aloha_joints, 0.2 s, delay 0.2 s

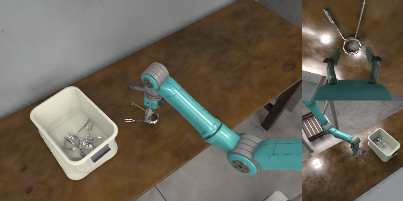R joints -18 30 86 0 -113 -12, 915 194 44, 4 1 -100, 50 -87 1, 72. Camera 431 550 961, 47 -34 -81, -59 -81 0
[-0.306, 0.524, 1.494, 0.001, -1.971, -0.212, 0.75]

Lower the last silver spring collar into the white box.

[-0.307, 0.526, 1.471, 0.002, -1.964, -0.211, 0.85]
